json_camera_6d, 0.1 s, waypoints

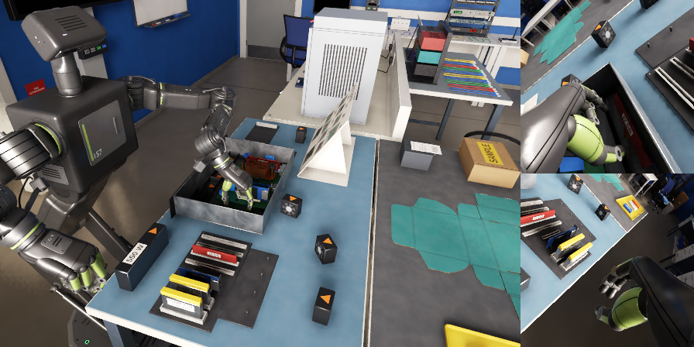R -338 212 661, -2 84 55, 100 4 -3, 18, tips 16 30 124, 24 63 125, 6 63 126, -10 40 66, -22 39 59. L -72 100 1094, -4 86 51, -95 -19 24, 40, tips 15 -9 124, 15 -84 125, 6 -44 75, -10 -40 66, -21 -39 59. Base. Camera 745, 3 -83 -56
{"right": {"position": [-0.338, 0.212, 0.661], "rotation": [0.044, -0.548, 0.836, 0.999, 0.040, -0.027], "gripper": 0.018, "thumb": [0.016, 0.030, 0.124], "index": [0.024, 0.063, 0.125], "middle": [0.006, 0.063, 0.126], "ring": [-0.010, 0.040, 0.066], "little": [-0.022, 0.039, 0.059]}, "left": {"position": [-0.072, 0.100, 1.094], "rotation": [-0.302, 0.478, -0.825, -0.952, -0.192, 0.237], "gripper": 0.040, "thumb": [0.015, -0.009, 0.124], "index": [0.015, -0.084, 0.125], "middle": [0.006, -0.044, 0.075], "ring": [-0.010, -0.040, 0.066], "little": [-0.021, -0.039, 0.059]}, "base": [0.000, 0.000, 0.000]}

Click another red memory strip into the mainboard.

{"right": {"position": [-0.338, 0.212, 0.661], "rotation": [0.032, -0.548, 0.836, 0.999, 0.035, -0.015], "gripper": 0.019, "thumb": [0.016, 0.030, 0.124], "index": [0.023, 0.063, 0.125], "middle": [0.006, 0.064, 0.125], "ring": [-0.010, 0.040, 0.065], "little": [-0.022, 0.039, 0.059]}, "left": {"position": [-0.073, 0.117, 1.107], "rotation": [-0.318, 0.479, -0.818, -0.947, -0.201, 0.250], "gripper": 0.040, "thumb": [0.015, -0.009, 0.124], "index": [0.015, -0.084, 0.125], "middle": [0.006, -0.044, 0.074], "ring": [-0.010, -0.041, 0.065], "little": [-0.022, -0.039, 0.060]}, "base": [0.000, 0.000, -0.001]}
